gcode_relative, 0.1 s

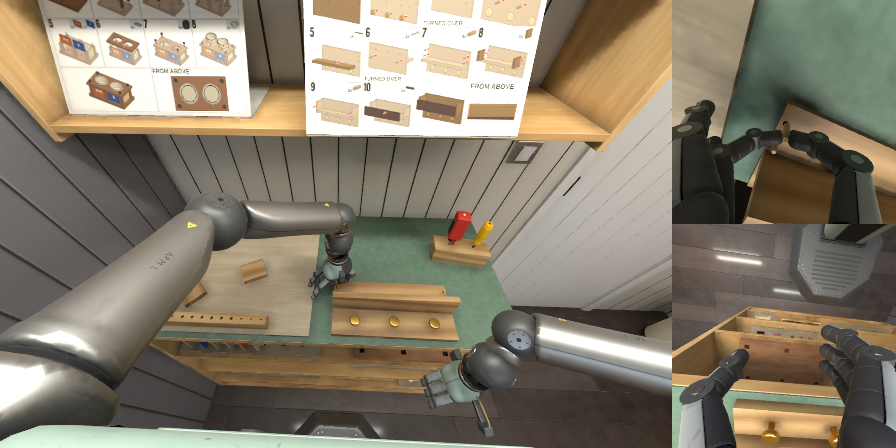R 261 -280 900, -1 0 -100, -20 98 1, 83, tips 0 -51 145, 23 50 147, 0 49 147, -23 50 147. L 546 19 904, -2 4 -100, 33 -94 -4, 4, tips 0 13 128, 23 -82 143, 0 -8 130, -23 -82 143. Base. Head 2 47. Camera 135 1 1644, 68 3 -73, 4 -100 0

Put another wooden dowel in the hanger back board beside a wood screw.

T1 G91 G1 X0.0 Y0.0 Z0.0 A0.0 B0.0 C0.0 S83.2
T2 G91 G1 X-1.0 Y0.7 Z-2.4 A0.7 B0.6 C0.0 S0.2
